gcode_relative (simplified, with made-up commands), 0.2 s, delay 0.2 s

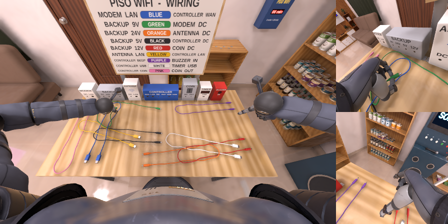R 451 -421 163, 34 3 -94, 10 -100 0, 72, tips 15 -12 123, 15 106 124, 6 43 74, -10 40 66, -21 39 60. L 547 345 44, 22 -12 -97, -49 -87 0, 1, tips 18 -35 106, 19 -56 108, 6 -45 63, -10 -43 56, -22 -42 51. Base. Head 0 54. Camera 123 0 621, 58 0 -81, 0 -100 0

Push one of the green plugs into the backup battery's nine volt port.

T1 G91 G1 X0.0 Y0.0 Z0.0 A0.0 B0.0 C0.0 S71.6
T2 G91 G1 X0.5 Y30.1 Z0.4 A-0.1 B-0.4 C8.1 S0.0
